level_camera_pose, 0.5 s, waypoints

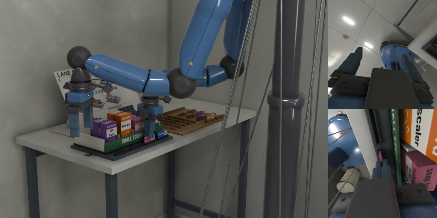R -54 600 1919, -2 100 1, -78 -3 63, 4. L -257 464 1549, 0 100 0, 26 0 97, 94. Base. Camera 640, 0 25 97, 100 0 0
R487650730498600501422497563004 L436616637500600500526500597094 B500500500

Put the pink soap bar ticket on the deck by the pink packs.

R487650730498600502422497563019
